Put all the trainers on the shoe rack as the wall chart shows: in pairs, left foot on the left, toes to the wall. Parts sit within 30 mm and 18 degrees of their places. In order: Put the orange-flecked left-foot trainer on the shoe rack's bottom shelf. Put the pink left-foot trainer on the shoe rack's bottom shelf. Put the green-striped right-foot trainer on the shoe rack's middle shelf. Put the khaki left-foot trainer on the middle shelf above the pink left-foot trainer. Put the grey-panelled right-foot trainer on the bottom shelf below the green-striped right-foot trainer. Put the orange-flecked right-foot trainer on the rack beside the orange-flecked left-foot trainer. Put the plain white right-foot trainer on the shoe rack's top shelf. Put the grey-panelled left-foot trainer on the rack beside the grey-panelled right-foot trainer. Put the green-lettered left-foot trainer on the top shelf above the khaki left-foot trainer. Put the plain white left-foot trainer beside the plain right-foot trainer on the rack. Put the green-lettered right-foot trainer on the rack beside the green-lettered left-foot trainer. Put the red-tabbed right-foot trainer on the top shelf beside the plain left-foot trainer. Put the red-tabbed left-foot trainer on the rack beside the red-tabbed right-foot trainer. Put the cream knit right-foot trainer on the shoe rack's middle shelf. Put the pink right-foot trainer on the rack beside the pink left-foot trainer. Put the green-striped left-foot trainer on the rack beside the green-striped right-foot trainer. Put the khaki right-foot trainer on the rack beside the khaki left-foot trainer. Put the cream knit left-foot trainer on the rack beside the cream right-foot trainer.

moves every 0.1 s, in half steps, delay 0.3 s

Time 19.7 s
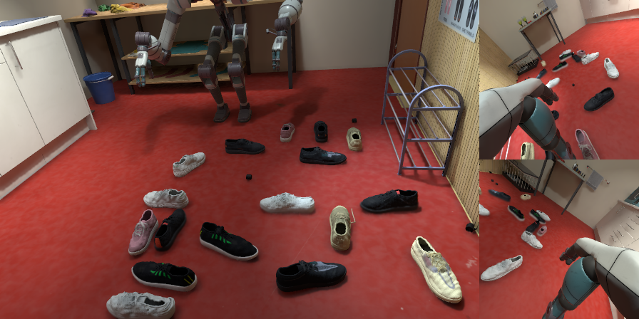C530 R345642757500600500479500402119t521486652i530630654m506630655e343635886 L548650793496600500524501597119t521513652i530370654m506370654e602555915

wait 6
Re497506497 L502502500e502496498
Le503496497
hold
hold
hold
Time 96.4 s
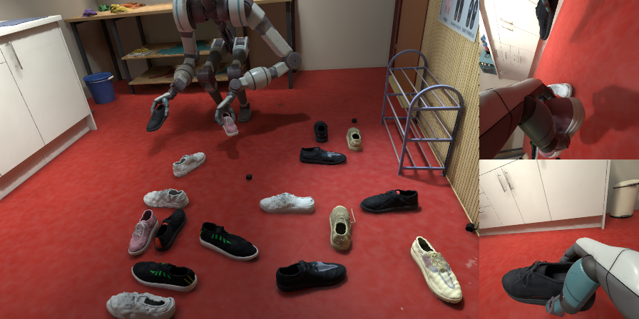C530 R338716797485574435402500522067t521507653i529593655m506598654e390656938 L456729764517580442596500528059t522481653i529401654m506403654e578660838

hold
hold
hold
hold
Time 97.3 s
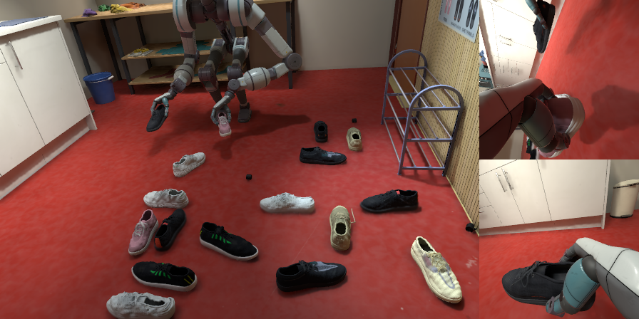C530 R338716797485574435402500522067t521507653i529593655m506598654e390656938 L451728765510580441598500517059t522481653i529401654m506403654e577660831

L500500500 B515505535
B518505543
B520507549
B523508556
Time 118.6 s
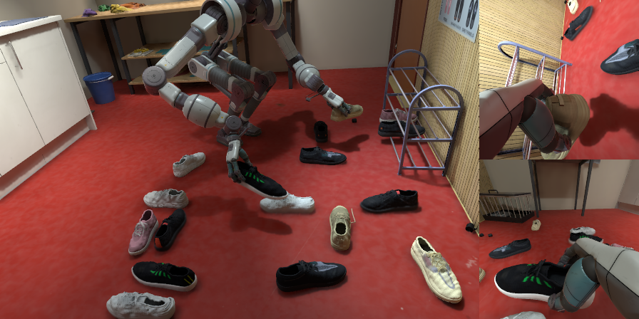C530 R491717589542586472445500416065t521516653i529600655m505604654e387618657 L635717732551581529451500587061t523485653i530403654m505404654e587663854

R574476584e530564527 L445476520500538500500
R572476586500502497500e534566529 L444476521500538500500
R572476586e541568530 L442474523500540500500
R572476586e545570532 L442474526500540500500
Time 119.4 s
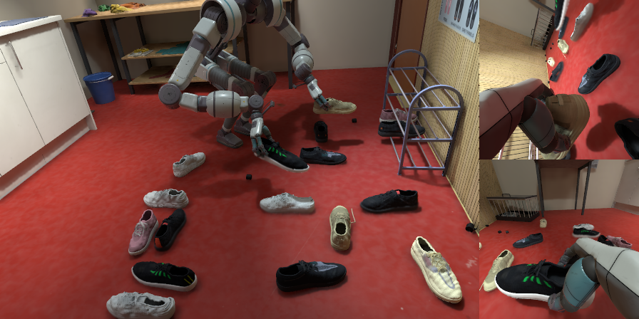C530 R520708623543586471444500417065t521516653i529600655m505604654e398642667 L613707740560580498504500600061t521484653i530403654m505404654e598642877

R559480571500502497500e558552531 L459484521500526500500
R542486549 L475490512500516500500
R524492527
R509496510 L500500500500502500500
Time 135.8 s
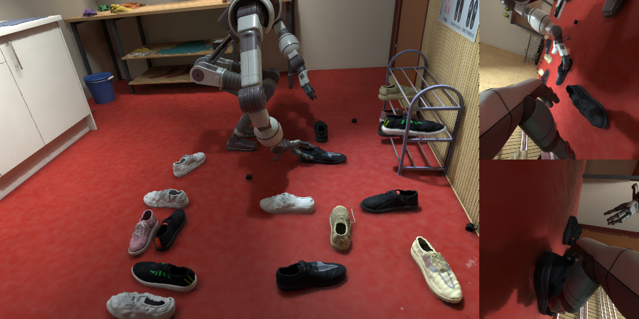C530 R584765693585547476527500596062t519515653i529599655m506597654e503641625 L609714812556582488521500598108t521506653i530378655m506378655e561602931

R500406500
R500394498
R495396489500502498500t500527496i500482497
R490406474499504496500
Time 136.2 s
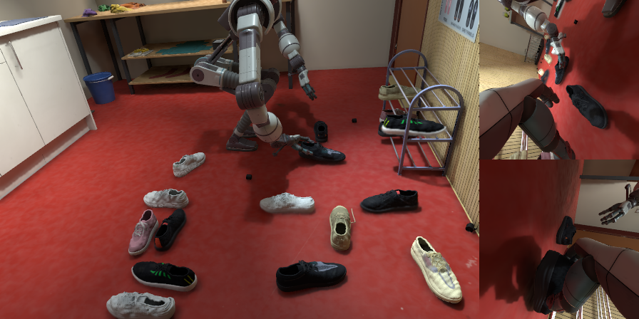C530 R583754693585548477526500597062t523515653i529599655m506596654e501635620 L609714811556582488521500598108t521506653i530378655m506378655e561602931

R482428455499508494500e483436469
R478450446498510492500e487446476
R482470455498508492500
R487486470499506494500t499528496
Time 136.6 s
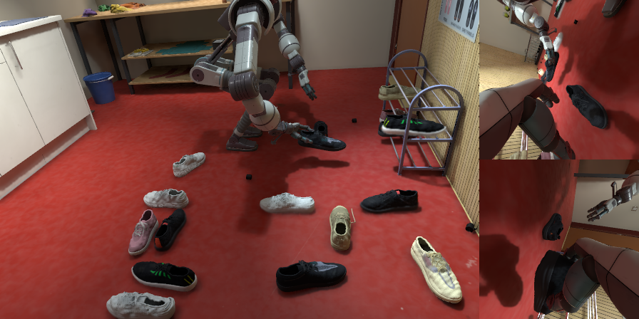C530 R582733689584547475528500596062t522515653i530599654m506596654e496620612 L609714812556582488521500598108t521506653i530378655m506378655e561602931

R493496487
hold
hold
hold
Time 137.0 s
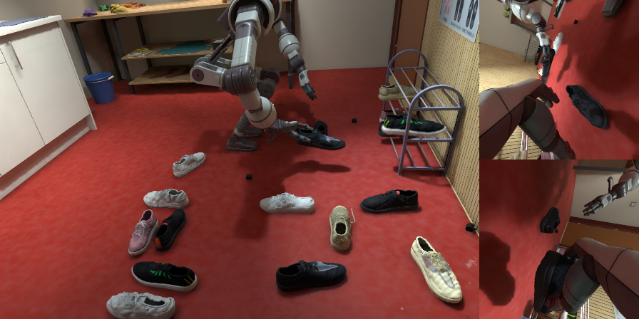C530 R578727680584544470534500594062t522515653i530599654m506596654e493612608 L609714812556582488521500598108t521506653i530378655m506378655e561602931

hold
hold
R502500502
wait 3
B504500500
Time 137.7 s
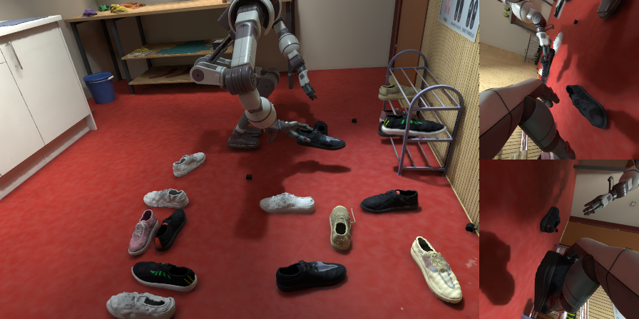C530 R578727680585544470534500594062t521515653i530599654m506596654e493612608 L609714811556582488521500598108t521506653i530378655m506378655e561602931

B516500500
R500500500 B530499501
B537499501
B532499501
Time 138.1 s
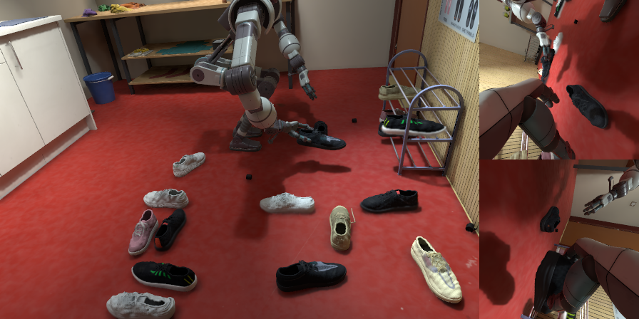C530 R579727680585544470534500594062t521515653i530599654m506596654e494612608 L610714811556582488521500598108t521506653i530378655m506378655e561602931

Rt499528496 B517499500
hold
hold
hold
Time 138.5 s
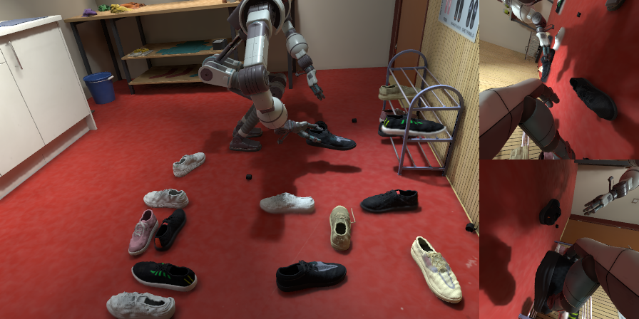C530 R593728677584544470534500594062t521515653i530599654m506596654e507612605 L623715808556582488521500598108t521506653i530378655m506378655e574602928

hold
hold
hold
R514506497499500496500
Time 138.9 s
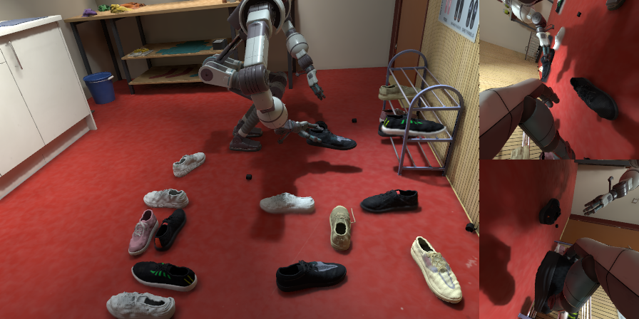C530 R592727677585544470534500594062t520515653i530599654m506596654e507612605 L623714808556582488521500598108t521506653i530378655m506378655e575602928

R531516493497500495500
R559528489496500493500
R579538487495500489500
R594544481493500487500
R598544481494500489500
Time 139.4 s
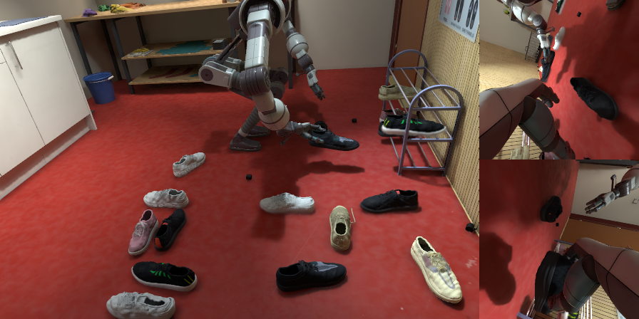C530 R597730676586542469534501594062t520515653i530599654m506597654e508614605 L623714808556582488521500598108t521506653i530378655m506378655e575602928

R600534478496502493500e550544522
R602522478499502494500
R601514476
R598512479
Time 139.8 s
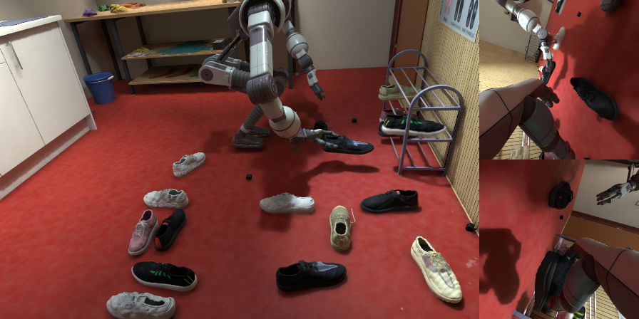C530 R617739672589533468533501594062t520515653i530599654m506597654e515626611 L623714808556582488521500598108t521506653i530378655m506378655e575602928

R599508476
R599508476
R599510476
R600510478
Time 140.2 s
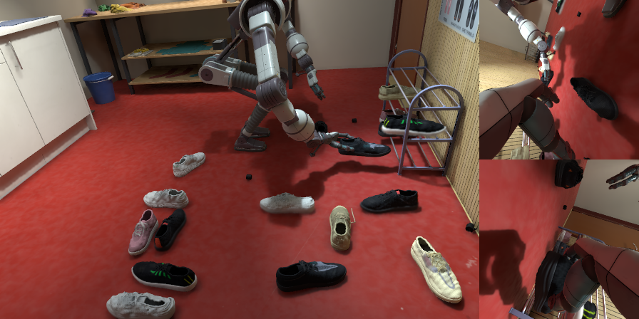C530 R638742667589532467534501594062t520515653i530599654m506597654e526632614 L623714808556582488521499598108t521506653i530378655m506378655e575602928

R600508478e570514520
R600508478
R595508477
R588508479
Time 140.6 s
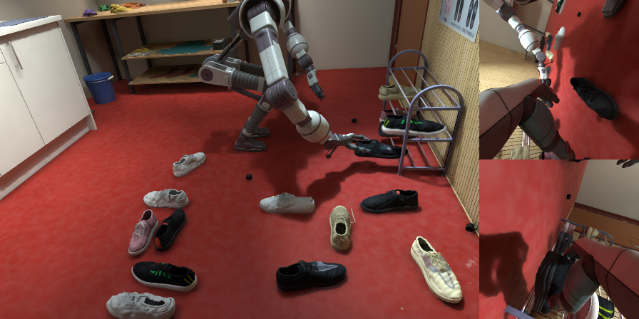C530 R660745662589531467534501594062t520515653i530599654m506597654e538637619 L623714808556582488521499598108t521506653i530378655m506378655e575602928

R580506481500500502500
R570506483
R564508484500500502500
R558510485501500504500t501521498i500487499m500494499
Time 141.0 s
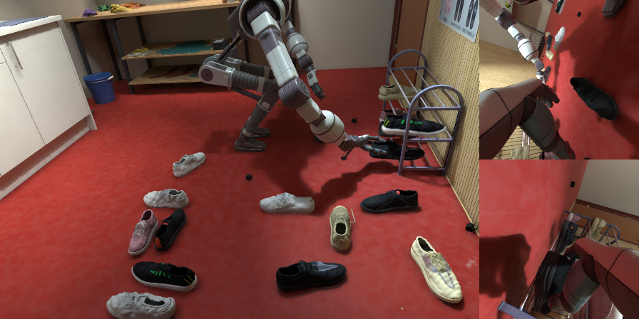C530 R679747658589532468534501594062t520515653i530599654m506597654e553640624 L623714808556582488521499598108t521506653i530378655m506378655e575602928

R548512487t500507500i500496500m500498500
R535514490501500504500t500499500i500501500m500501500
R519512494
R511508495m500501500
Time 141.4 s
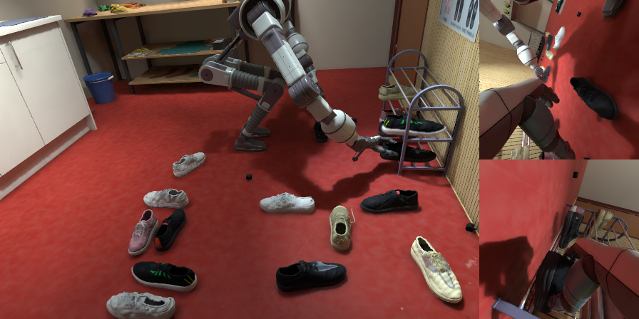C530 R693749654589534468533501594062t520515653i530599654m506597655e565640629 L623714808556582488521499598108t521506653i530378655m506378655e575602928

R503508497t500501500i499500500m500501500
Rt500499500i500502500m500503500
Rt501496500i500506500m500508500
Rt502493500i500509500m500512499
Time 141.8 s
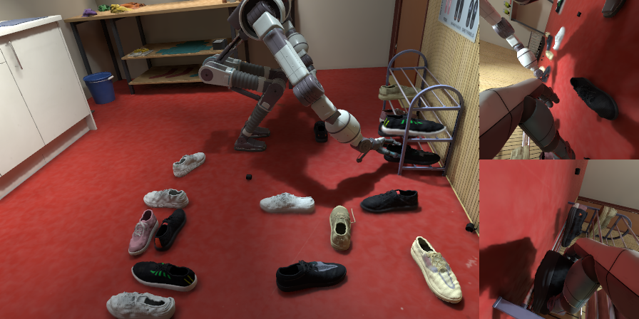C530 R697751653588535468533501594068t520512653i530601654m506599655e571641633 L623714808556582488521500598108t521506653i530378655m506378655e575602928

Ri500508500m500508500
Rt501498500i500503500m500503500
Ri500499500
R496494501t500502500
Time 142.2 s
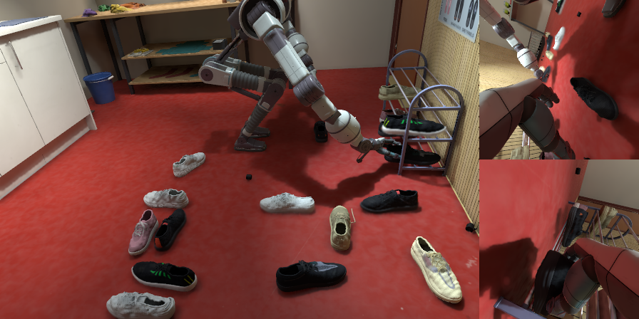C530 R697752653588535468533501594081t521507653i530609655m506609654e571641633 L623714808556582488521500598108t521506653i530378655m506378655e575602928

R490486502
R479472505
R467458509
R459448511
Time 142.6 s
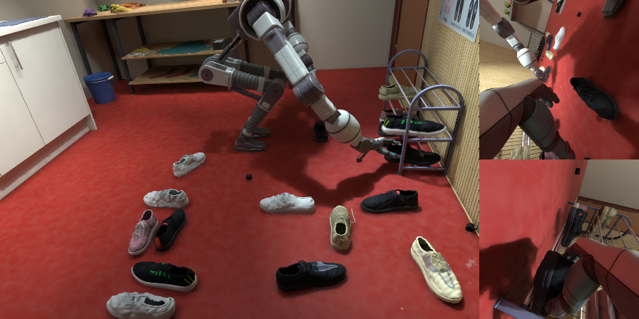C530 R696751653588535468534501594083t521506653i530610655m506609655e571641633 L623715808556582488521500598108t521506653i530378655m506378655e575602928

R454444512500500500500
R444450514
R432458517
R414472521
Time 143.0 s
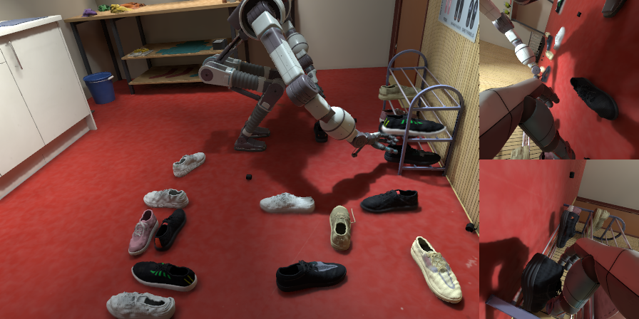C530 R689742655588536468534501594082t521507653i530609655m506609655e562637625 L623714808556582488521500598108t521506653i530378655m506378655e575602928

R400482522t500498500i500502500m500502500
R393486527t500495500i500505500m500505500
R392482532500496500500t500491500i500509500m500509500
R396478537500494502500t500489500i500510500m500510500e439464472
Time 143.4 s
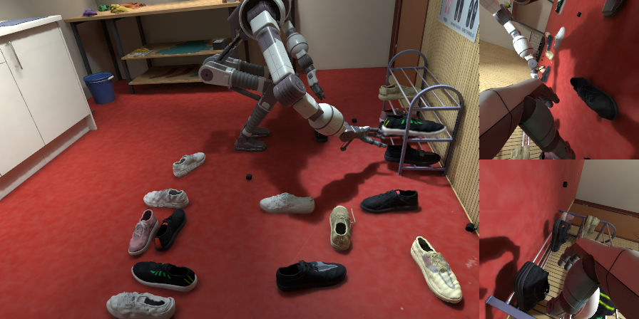C530 R673734659587536468534502594082t521507653i530609655m506609655e546633617 L623714808556582488521500598108t521506653i530378655m506378655e575602928

R396476539503494503500i500508500m500508500e449460474
R397474543503494503500e452460476
R399472543503494503500
R399472543503494505500
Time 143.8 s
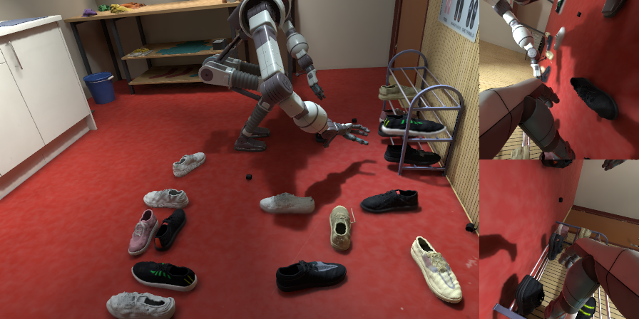C530 R651730666588538470532502595103t521496653i530620655m506619655e531627611 L623714808556582488521500598108t521506653i530378655m506378655e575602928

R398472541501494506500
R399472543501492504500
R399474543503492503500
R401474542503494505500e470462486
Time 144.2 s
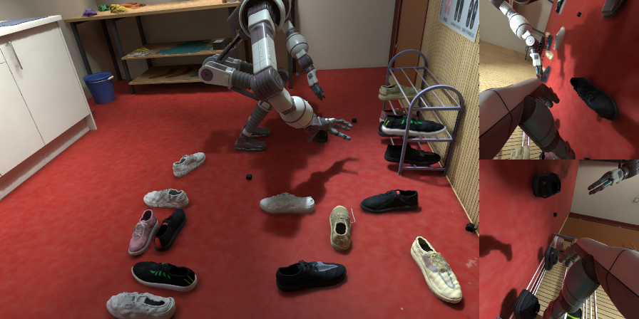C530 R629724675587542474528501596108t521494653i530622655m506622655e521619606 L623714808556582488521500598108t521506653i530378655m506378655e575602928

R404472539501494506500e475462487
R419478534501494504500
R440484523
R468492513
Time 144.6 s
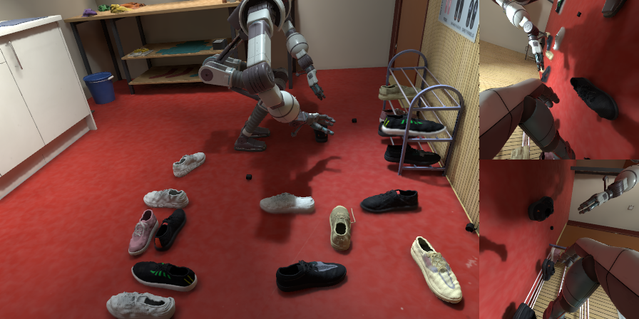C530 R605717685586546479523501597108t521494653i530622655m506622655e511608603 L623715808556582488521500598108t521506653i530378655m506378655e575602928

R489496506
hold
hold
hold
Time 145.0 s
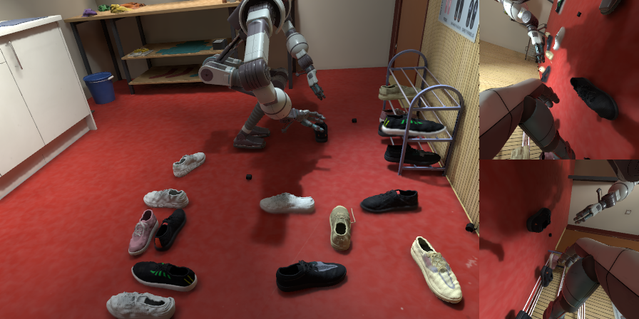C530 R597715689586546481522500598108t521494653i530622655m506622655e508606602 L623714808556582488521500598108t521506653i530378655m506378655e575602928

B498500497
B495499487
B489497472
B484496457
B479495445
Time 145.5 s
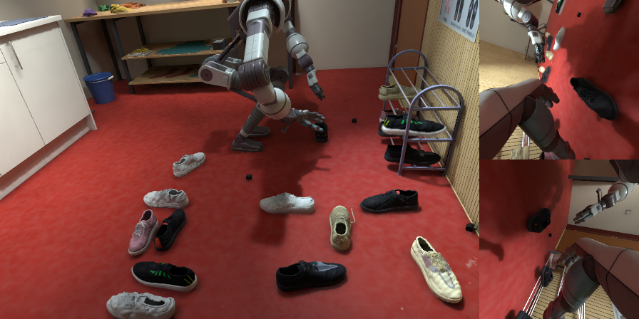C530 R595715688586546480523500597108t521494653i530622655m506622655e505606602 L623715807556582487522500597108t521506653i530378655m506378655e576602927

B475495435
B472495428
B471495425
B471494425
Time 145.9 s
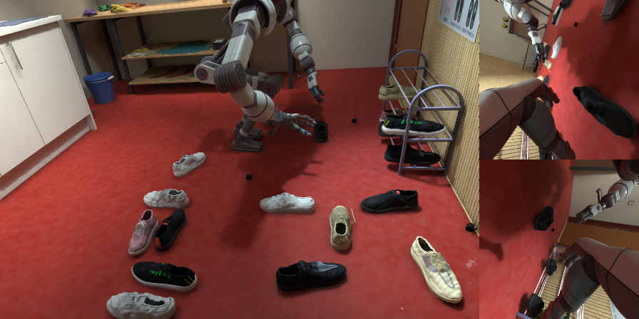C530 R572715674582547467537500593108t521494653i530622655m506622655e471606603 L618715787554582479537500593108t521506653i530378655m506378655e590602913

R500500500 B472494427
B474495433
B478496442
B483496454
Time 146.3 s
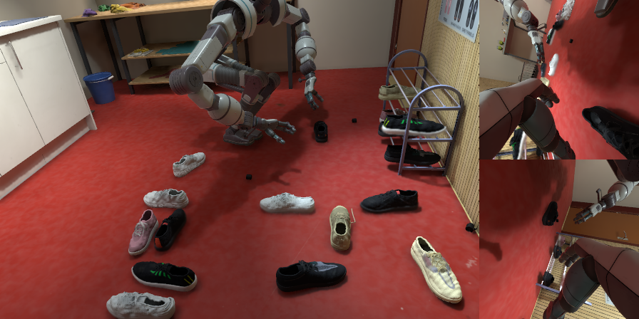C530 R540715662574547452554500584108t521494653i530622655m506622655e433606610 L607715764549582469554500584108t521506653i530378655m506378655e602602896

R500500500501500502500 B488497468
B493498483
R501500499500500500500
hold
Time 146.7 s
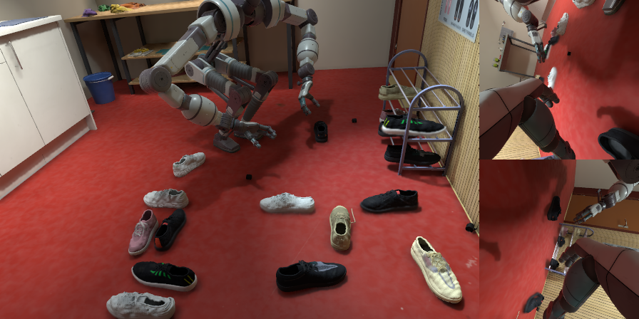C530 R513715656566546441567500574108t521494653i530622655m506622655e396606623 L595714747543582462567499575108t521506653i530378655m506378655e612602876

hold
hold
hold
R503502492501506501500 L504502499500494500500
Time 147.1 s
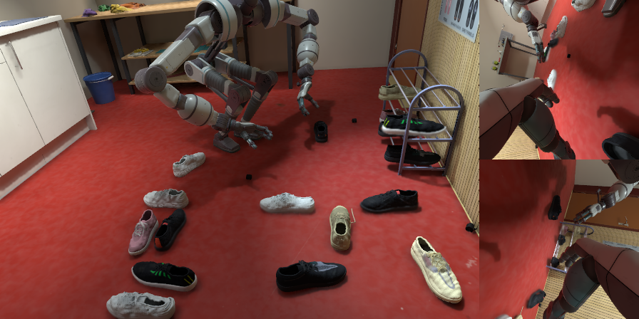C530 R510715656565547440568500573108t521494653i530622655m506622655e390606626 L593715745542582461568500573108t521506653i530378655m506378655e613602873

R509504481503512503500 L509504497500488500500
R515506467504522504500 L514508495500478500500
R519508453507530504500 L521510494500468500500
R520510446508536506500 L526512495500462500500
R520510443508538506500 L528510495499460499500
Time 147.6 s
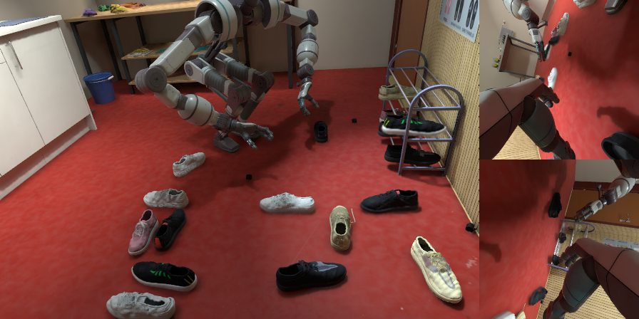C530 R511715654562548438571500570108t521494653i530622655m506622655e390607626 L594715745544582463565500576108t521506653i530378655m506378655e612603873

R522510444508538506500 L528512495499460499500
R519510444510538505500 L526512498500460500500
R519510447510540505500e526528495 L525512501501460499500
R517510448508540503500 L525512501500460497500
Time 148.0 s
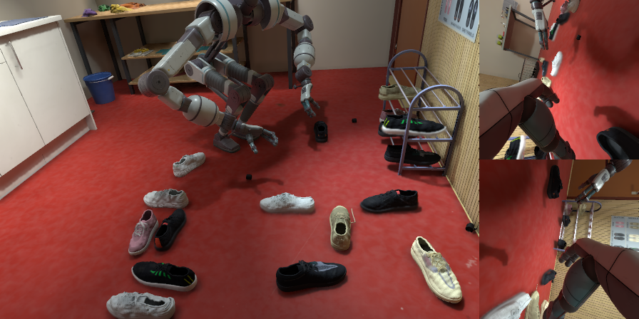C530 R514717643544554428586500551108t521494653i530622655m506622655e392611627 L600717744551582475544500590108t521506653i530378655m506378655e603612876

R517508448510538502500 L524512502499460499500
R516508450510538502500 L524514505499460499500
R517508451510538502500 L522512506501460499500e449556490
R514510454510540502500 L521512508501460499500e451554486
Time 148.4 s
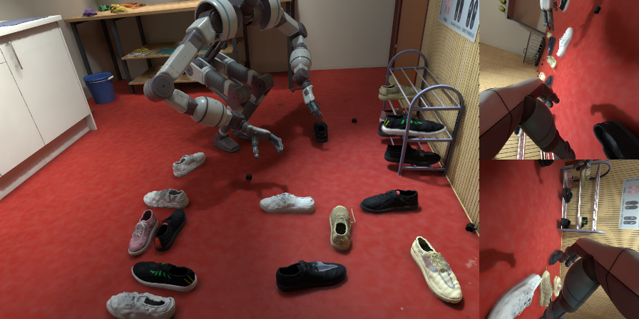C530 R517720631521560422597500526108t521494653i530622655m506622655e397618627 L606720745556582491517500599108t521506653i530378655m506378655e593624877

R513510455510540499500 L520512506499460499500e450554484
R514508457510538499500 L517512509499460499500
R516508458510538499500 L515512510501460499500
R514508459510538496500e535530500 L517512512501460499500
